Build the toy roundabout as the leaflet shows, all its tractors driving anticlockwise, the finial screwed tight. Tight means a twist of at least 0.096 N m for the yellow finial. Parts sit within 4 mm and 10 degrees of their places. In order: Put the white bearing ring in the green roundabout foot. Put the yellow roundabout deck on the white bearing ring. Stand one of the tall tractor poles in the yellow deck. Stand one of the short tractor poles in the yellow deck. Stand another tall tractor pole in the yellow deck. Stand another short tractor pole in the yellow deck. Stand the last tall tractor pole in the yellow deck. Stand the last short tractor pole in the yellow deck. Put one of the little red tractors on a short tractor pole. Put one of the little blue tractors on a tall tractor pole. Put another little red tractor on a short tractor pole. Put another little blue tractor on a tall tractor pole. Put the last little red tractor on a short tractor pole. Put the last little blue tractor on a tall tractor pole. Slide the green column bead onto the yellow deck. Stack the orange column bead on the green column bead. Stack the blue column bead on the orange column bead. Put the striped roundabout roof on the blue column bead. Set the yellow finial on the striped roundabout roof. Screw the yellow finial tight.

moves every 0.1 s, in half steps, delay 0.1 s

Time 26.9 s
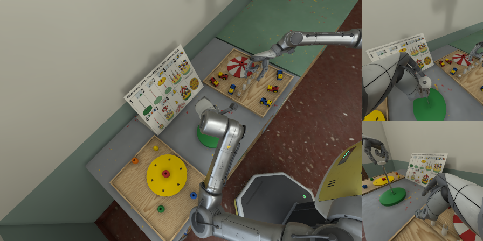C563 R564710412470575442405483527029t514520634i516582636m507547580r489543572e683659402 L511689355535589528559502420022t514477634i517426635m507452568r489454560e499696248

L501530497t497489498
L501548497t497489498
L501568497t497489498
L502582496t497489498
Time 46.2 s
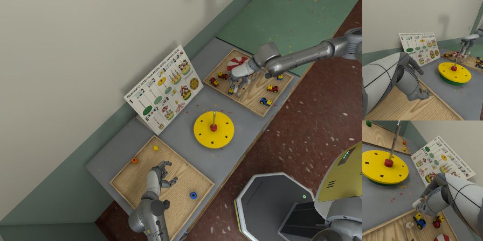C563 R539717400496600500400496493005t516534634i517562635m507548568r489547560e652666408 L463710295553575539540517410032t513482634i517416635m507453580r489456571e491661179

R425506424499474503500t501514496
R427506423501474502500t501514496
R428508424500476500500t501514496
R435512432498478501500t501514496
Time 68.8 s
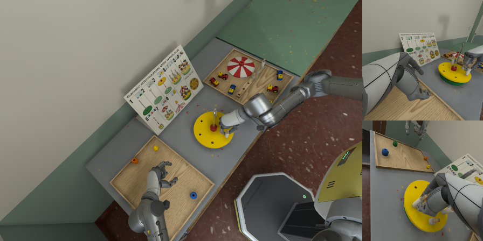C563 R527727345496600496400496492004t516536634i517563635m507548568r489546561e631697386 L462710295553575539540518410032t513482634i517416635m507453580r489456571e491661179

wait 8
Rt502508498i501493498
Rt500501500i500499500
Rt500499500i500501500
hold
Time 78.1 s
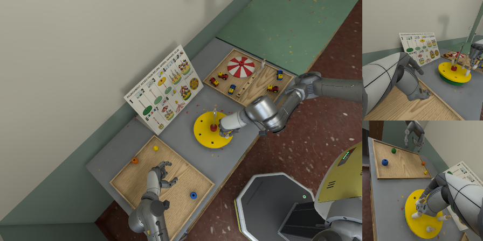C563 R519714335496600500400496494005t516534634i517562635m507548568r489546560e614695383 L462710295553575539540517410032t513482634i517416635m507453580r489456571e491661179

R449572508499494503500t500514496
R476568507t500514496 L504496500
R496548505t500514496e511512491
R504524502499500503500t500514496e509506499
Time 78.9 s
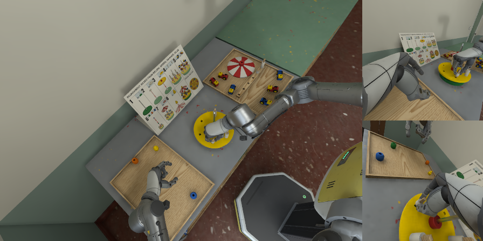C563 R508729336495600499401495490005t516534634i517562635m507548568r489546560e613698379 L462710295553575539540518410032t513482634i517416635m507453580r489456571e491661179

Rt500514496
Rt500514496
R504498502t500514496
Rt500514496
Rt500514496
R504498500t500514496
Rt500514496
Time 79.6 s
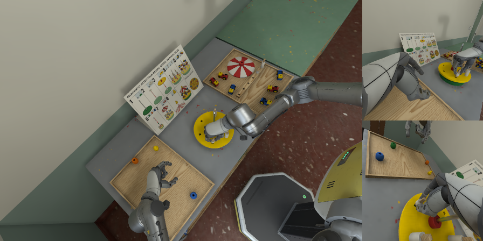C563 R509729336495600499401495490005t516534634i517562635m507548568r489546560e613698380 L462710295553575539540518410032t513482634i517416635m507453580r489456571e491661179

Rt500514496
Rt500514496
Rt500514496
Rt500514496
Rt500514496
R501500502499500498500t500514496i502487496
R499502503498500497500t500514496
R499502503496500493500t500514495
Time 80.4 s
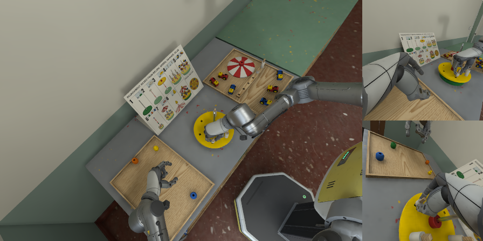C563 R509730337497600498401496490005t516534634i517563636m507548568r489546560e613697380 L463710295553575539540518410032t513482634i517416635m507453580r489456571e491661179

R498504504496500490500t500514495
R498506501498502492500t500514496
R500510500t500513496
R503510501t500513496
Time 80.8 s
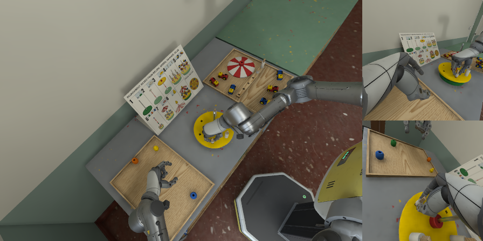C563 R508731337502600496400502491005t516534634i517563636m507548568r489546560e611696380 L462710295553575539540518410032t513482634i517416635m507453580r489456571e491661179

R503514501t500514496
R503514501t500514496
Rt500513496
Rt500513496i503486495
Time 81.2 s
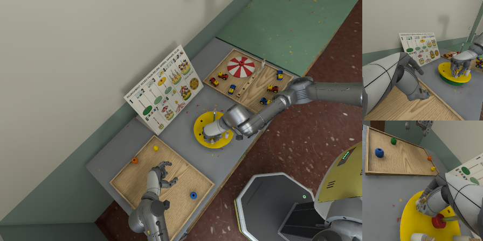C563 R508734337502600497400501491005t516535634i517563636m507548568r489546560e611697379 L463710295553575539540518410032t513482634i517416635m507453580r489456571e491661179

Rt500513496
Rt499513496i502486495
Rt500514496
Rt500508498i501492497
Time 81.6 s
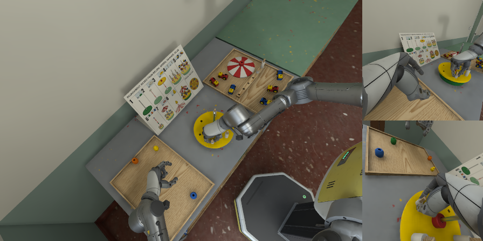C563 R508734337502600497400501491005t516534634i517563636m507548568r489546560e611697379 L462710295553575539540518410032t513482634i517416635m507453580r489456571e491661179

R504498500500498500500t500501500i501499500
Rt500499500i501501500
hold
Rt500499500i500501500
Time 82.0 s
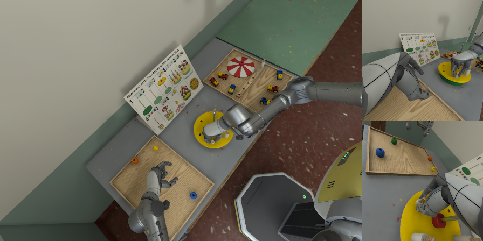C563 R508734337502600497400501490007t516533634i518564636m507548568r489546560e611697379 L462710295553575539540518410032t513482634i517416635m507453580r489456571e491661179

Ri500501500
R502490499t500496500i500505500
R502474499t499492500i499510500m500499505r500498505
R503450501t499490500i499512500r500497507
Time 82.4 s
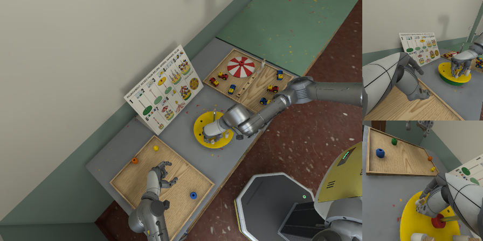C563 R508732337502600497400501490013t515529634i518569636m507548569r489546561e611697380 L462710295553575539540518410032t513482634i517416635m507453580r489456571e491661179

R507420500t499492500i499509500m499500506r500497507
R518400498t499496500m499500507r500499506
R531394497500502500500t500499500m499500506r500500504
R553408495t500501500m500500502
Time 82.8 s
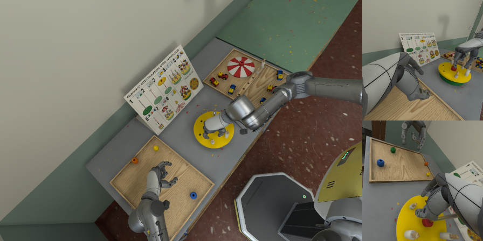C563 R511713337501600497400501491025t514521634i517578636m506547577r489543570e608690384 L462710295553575539540518410032t513482634i517416635m507453580r489456571e491661179

R583438494500504500500m500500502
R601468504500506500500m500500502r500500501
R606490524500506500500
R599506547500506500500e601498532
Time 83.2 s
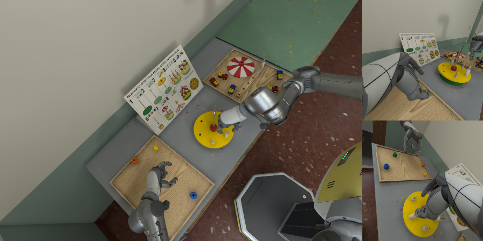C563 R530704338499600497400499495024t514523634i517579636m506547580r489543571e621691390 L463710295553575539540518410032t513482634i517416635m507453580r489456571e491661179

R587514569500506500500e612486534
R571514586502506499500
R560516595502506499500
R555516598500506500500
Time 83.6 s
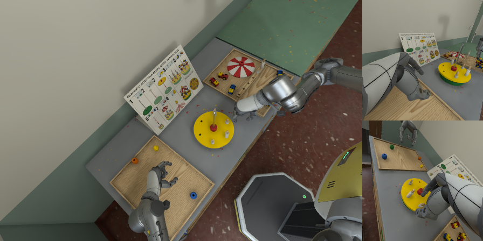C563 R545707356499600498400499499024t514523634i517579636m506547580r489543571e645687397 L463710295553575539541518410032t513482634i517416635m507453580r489456571e491661179

R553516599500506500500
R551516600500506500500
R550516601501506502500
R551516603501506502500
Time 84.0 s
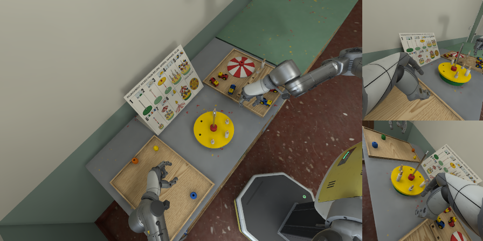C563 R554710375498600497400499503024t514523634i517579636m506547580r489543571e661680399 L463710295553575539541518410032t513482634i517416635m507453580r489456571e491661179

R550516601503506501500
R550516601503506501500
R549516599501508502500
R549514599501508502500
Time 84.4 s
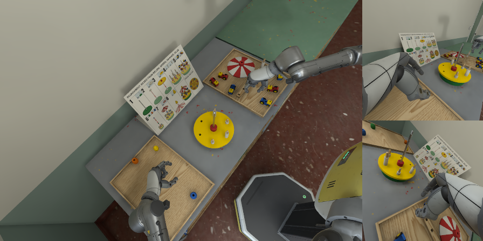C563 R564714397497600498400498507024t514523634i517579636m506547580r489543571e678670400 L463710295553575539541518410032t513482634i517416635m507453580r489456571e491661179

R549514599503506501500
R549514599503506501500
R549514599501506502500
R549516599501506502500
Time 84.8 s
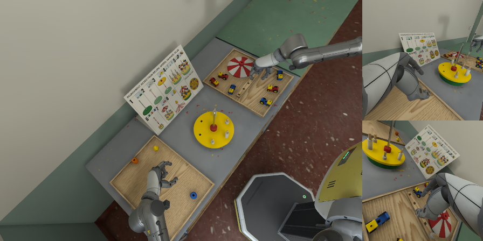C563 R574717418496600499401497512024t514523634i517579636m506547580r489543571e687660400 L463710295553575539540518410032t513482634i517416635m507453580r489456571e491661179

R549514599503506501500
R550514601503506501500
R549514599503506501500
R548514597503506501500
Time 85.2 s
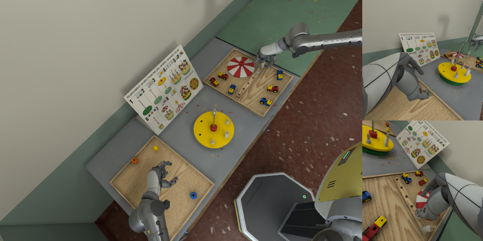C563 R586722443495600500401496516024t514523634i517579636m506547580r489543571e689653401 L463710295553575539540518410032t513482634i517416635m507453580r489456571e491661179

R546516594503506501500
R539520579502506499500
R527524549502504499500
R513520520
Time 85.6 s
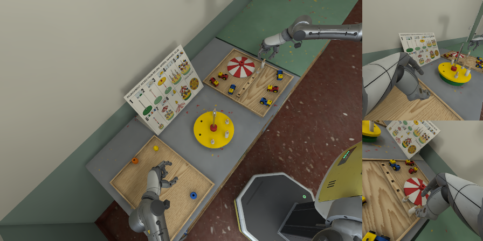C563 R593726460495600500402495520024t514523634i517579636m506547580r489543571e686655402 L463710295553576539540517410032t513482634i517416635m507453580r489456571e491661179

R506510506
hold
hold
hold
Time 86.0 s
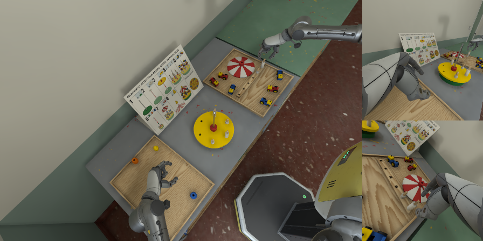C563 R594728461495600501402495520024t514523634i517579636m506547580r489543571e685655402 L463710295553575539540517410032t513482634i517416635m507453580r489456571e491661179

hold
R499498498
R498498497
hold
hold
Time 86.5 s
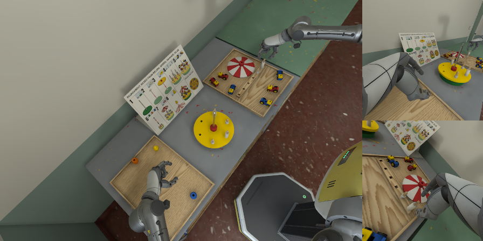C563 R593728461495600501402495520024t514523634i517579636m506547580r489543571e685656402 L463710295553575539540517410032t513482634i517416635m507453580r489456571e491661179

hold
R501510497t500503500i499495499
R502522496t501505500i499494499
R502532496i500494500
R501536497t501504500i500496500
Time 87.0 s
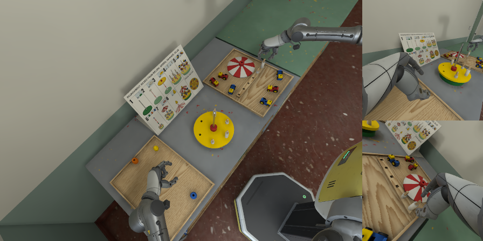C563 R594731461495600501402495520019t515526634i516574635m506547580r489543571e685658402 L463710295553575539540517410032t513482634i517416635m507453580r489456571e491661179

R501534497t501504500i500496500
R502526499t501504500i500495500
R502512499t501504500i500495500
R501504497t500504500i500495500
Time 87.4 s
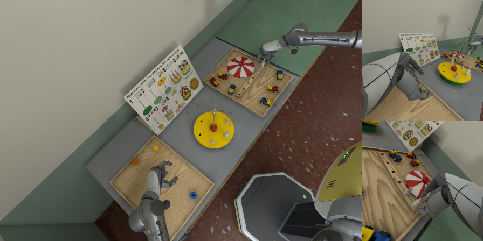C563 R593738461495600501402495520012t515530634i517569636m507547580r489543571e683662401 L463710295553575539540517410032t513482634i517416635m507453580r489456571e491661179

Rt500504500i500494500
Rt501504500i501495500
Rt501504500i501494500
Rt500503499i500496498
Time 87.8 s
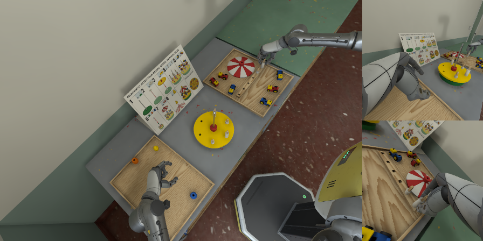C563 R593738460495600501402495520006t516534634i517565636m506547580r489543571e683662401 L463710295553575539540517410032t513482634i517416635m507453580r489456571e491661179

Rt501509497i501491496m500500498r500501498
R502496499t501514495i502486494m500500496r500500497
R502486499t501515495r500500497
R502472499t501514496i502487496m500500497r500500497
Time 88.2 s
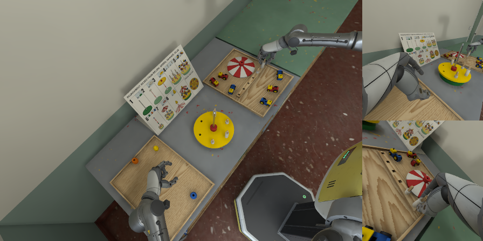C563 R593738460495600501402495520004t516535634i517563635m507547578r489544570e683662401 L463710295553575539540517410032t513482634i517416635m507453580r489456571e491661179

R501462497t501513496m500500497r500500497
R501458497498500501500t500509498i501491498m500500497r500500497
R501458497t500505499i501495499m500500497r500500497
R496458493500498500500t500505499i501495498m500500497r500501497
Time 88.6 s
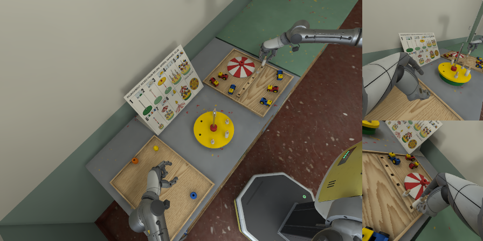C563 R593730460495600501402495520005t516535634i517563636m507548574r489544565e685657402 L463710295553575539540517410032t513482634i517416635m507453580r489456571e491661179

R482444483500494500500m500500497
R463432466500490500500t501506498r500501499
R442440451500486500500t501507498i501494498r500501499
R429460438498480501500t501509498i501493498m500500498
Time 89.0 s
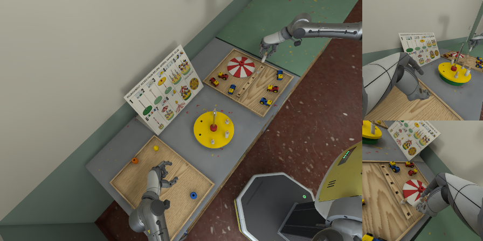C563 R588718456495600501401495515005t516534634i517563635m507548571r489545563e685652404 L463710295553575539540517410032t513482634i517416635m507453580r489456571e491661179

R422478433498478501500t501509498i501492498r500501498
R421490431500478500500t501507498i501494498m500501498
R420494430500478500500t501505498r500501500
R420496430498478501500m500500501r500500501
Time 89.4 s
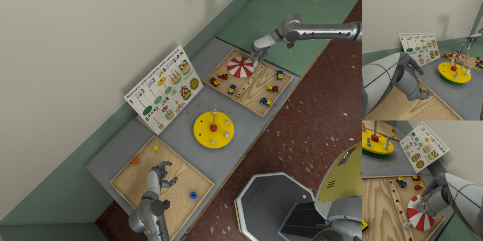C563 R573715443495600500400495501005t516535634i517564635m507548569r489546561e678655406 L463710295553575539540517410032t513482634i517416635m507453580r489456571e491661179

R420496430498478501500
R421498429500478500500t501506499i500495499
R420496430501478502500e431520509
R421496431499478503500
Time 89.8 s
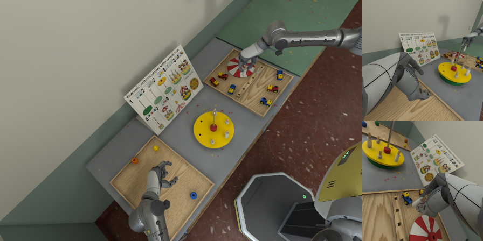C563 R553714426496600499402496483005t516534634i517564635m507548570r489546562e662661408 L463710295553575539540517410032t513482634i517416635m507453580r489456571e491661179

R422496430498478501500t501506499i501493498
R422498430500478500500i501494498
R421496431500478500500
R420496430500478500500
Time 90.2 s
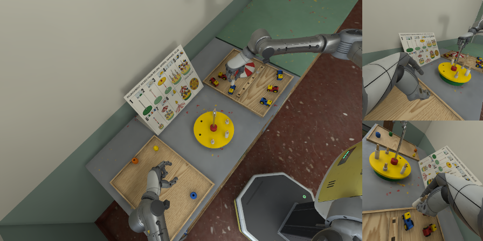C563 R536714411496600498406495467005t516534634i517564635m507548570r489546562e645665408 L463710295553575539540517410032t513482634i517416635m507453580r489456571e491661179

R423496428501478502500t501507498i501494498
R426496428499478503500t501506498
R430496423498478501500
R432496420500478500500
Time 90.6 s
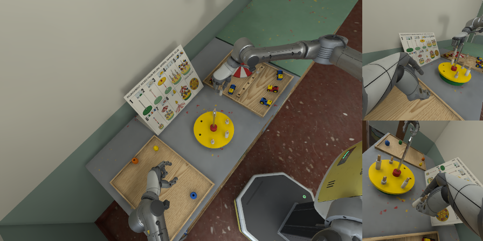C563 R521714398496600497412495453005t516535634i517564635m507548570r489546562e632668407 L462710295553575539540517410032t513482634i517416635m507453580r489456571e491661179

R437498416501478502500
R442496413501478502500
R451498408500478500500
R456498405498478501500
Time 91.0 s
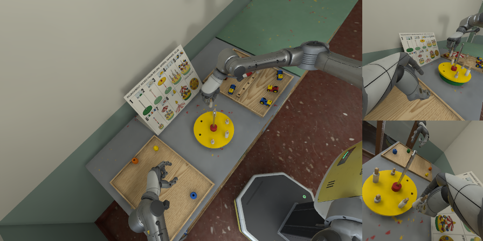C563 R505714377497600497422495437005t516535634i517564635m507548570r489546562e611669400 L462710295553575539540517410032t513482634i517416635m507453580r489456571e491661179

R459502403499478503500
R463508405501480502500
R467522412500482500500
R473536425498484501500
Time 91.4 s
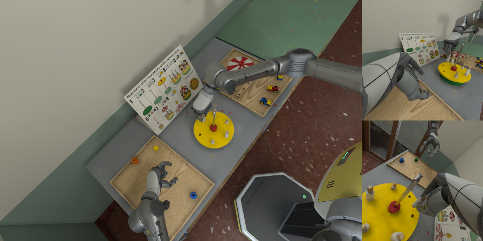C563 R496715356497600496433495426005t516535634i517564635m507548570r489546562e597671392 L462710295553575539540518410032t513482634i517416635m507453580r489456571e491661179

R484540454499490503500
R497534483501496502500t501508498i501492498e486510485
R503520498t501506498i501494498m500500499r500500499
Rt501506499
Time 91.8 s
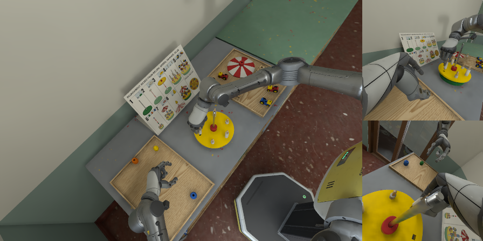C563 R493724348498600496438495422005t516535634i517563635m507548570r489546562e594674389 L462710295553575539540518410032t513482634i517416635m507453580r489456571e491661179

Rm501500500r499500500
Rm500500501r500500501
Ri500495499
R504498500
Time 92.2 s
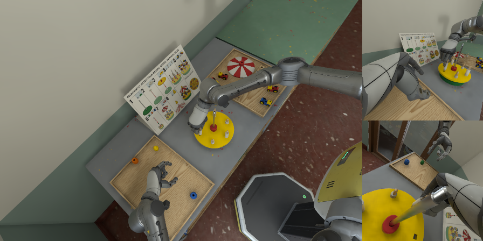C563 R493724348497600496438495422005t516534634i517563635m507548570r489546562e594674388 L462710295553575539540518410032t513482634i517416635m507453580r489456571e491661179

hold
hold
hold
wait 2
R499504503499500498500
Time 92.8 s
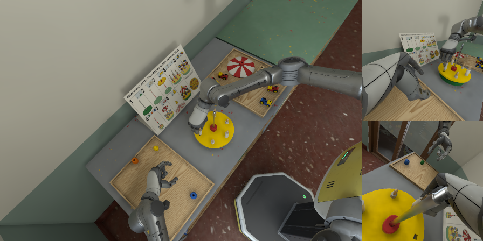C563 R493724348497600496438495422005t516535634i517564636m507548570r489546562e594674389 L462710295553575539540518410032t513482634i517416635m507453580r489456571e491661179

R498508504498502497500
R499510503
R501512502
R502514499
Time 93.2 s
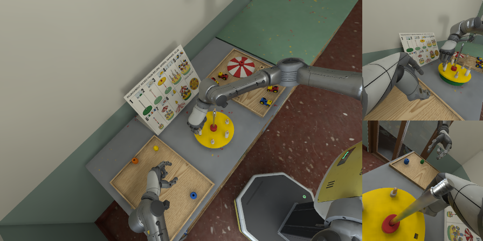C563 R493726349499600495437495422005t516535634i517564636m507548570r489546562e593675387 L462710295553575539540518410032t513482634i517416635m507453580r489456571e491661179

R502516499
R504510500
hold
hold
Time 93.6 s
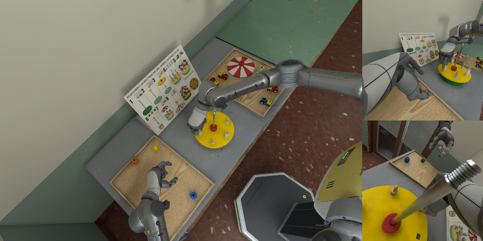C563 R492729348499600495437495422005t516535634i517564636m507548570r489546562e593676387 L462710295553575539540518410032t513482634i517416635m507453580r489456571e491661179

hold
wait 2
R504498502
hold
hold
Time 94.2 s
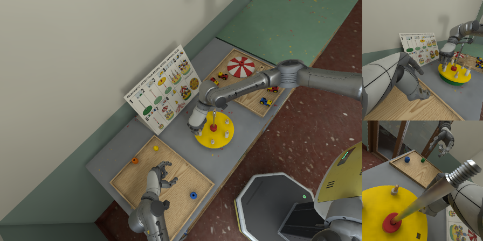C563 R493729349499600495437495422005t516535634i517564636m507548570r489546562e593676387 L462710295553575539540518410032t513482634i517416635m507453580r489456571e491661179

hold
Rt500503499i500497499
Rt500499500i500499500
Ri500501500
hold
Rt500499500i500501500
R504496500i500501500
R504482500t499495500i499506500
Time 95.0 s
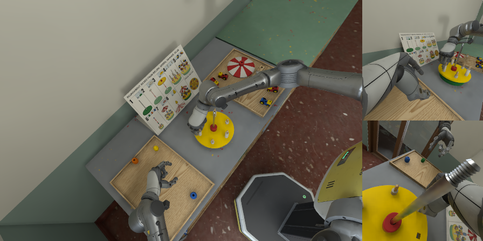C563 R493729349499600495437495422008t516533634i517566636m507548570r489546562e593676387 L462710295553575539540518410032t513482634i517416635m507453580r489456571e491661179

R503468505t499492500i499510500m500500502r500499504
R497458530t498489500i499512500m500499507r500499506
R492458559500502500500t499493500r500499506
R492472587500506500500m500501504r500499505
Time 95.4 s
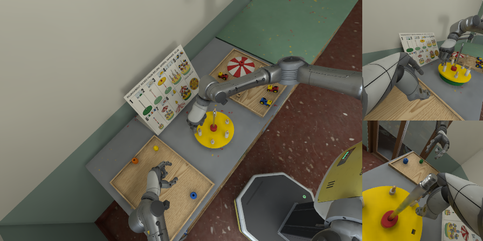C563 R492721355499600495437496423023t514523634i516578636m507547576r489545568e593671390 L463710295553575539540518410032t513482634i517416635m507453580r489456571e491661179

R500490600500508500500m500500502r500499503
R518500602500506500500m500500502r500499502
R535502600501506502500m500499503
R552504593501508502500
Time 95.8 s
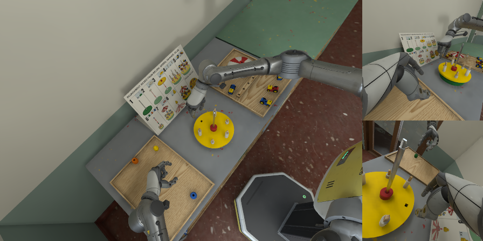C563 R494721377498600495433495426025t514522634i516579636m507547579r489543571e597668394 L462710295553575539540518410032t513482634i517416635m507453580r489456571e491661179

R567504583500508500500e555496532
R578506574500506500500e566498532
R584506568500506500500e573500531
R586508565500506500500
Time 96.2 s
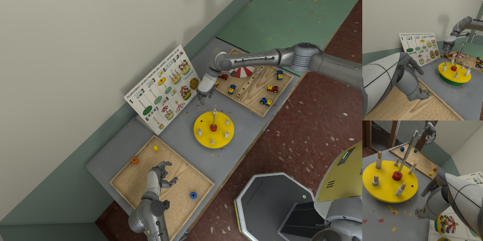C563 R507722392497600495430495429025t514522634i516579636m507547580r489543571e608668400 L463710295553575539540518410032t513482634i517416635m507453580r489456571e491661179

R588508563500506500500
R588508563500506500500
R590508562500506500500
R587506562499506498500
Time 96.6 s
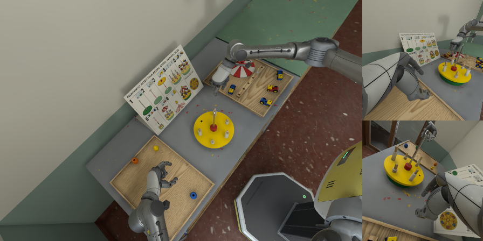C563 R525724406496600496426495433025t514522634i516579636m507547580r489543571e626668405 L463710295553575539541518410032t513482634i517416635m507453580r489456571e491661179

R588506563499506498500
R587508562500506500500e562486509
R590508562500506500500
R590508562502506499500
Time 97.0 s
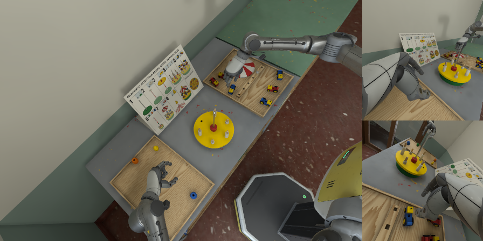C563 R546726421496600496423495437025t514522634i516579636m507547580r489543571e645666408 L463710295553575539540518410032t513482634i517416635m507453580r489456571e491661179

R587508562500506500500
R587506562500506500500
R588506563499506498500
R587508562499506498500
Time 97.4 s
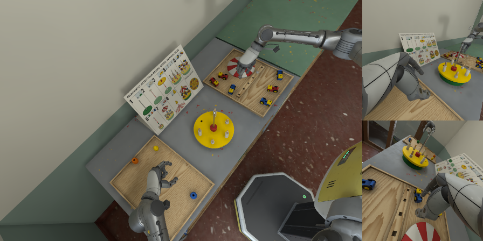C563 R562727434496600497420494440025t514522634i516579636m507547580r489543571e654664408 L463710295553575539540518410032t513482634i517416635m507453580r489456571e491661179

R586508560500506500500e531486500
R585510558502506499500
R578512555502506499500
R553518538
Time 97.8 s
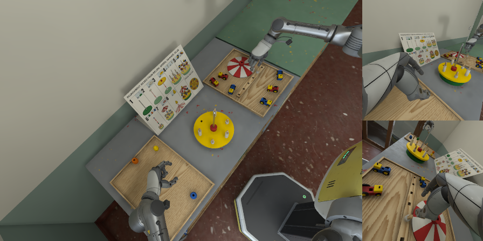C563 R582730448495600497417494444025t514522634i516579636m507547580r489543571e664661408 L463710295553575539540518410032t513482634i517416635m507453580r489456571e491661179

R529520520502502499500
R510514505
hold
hold
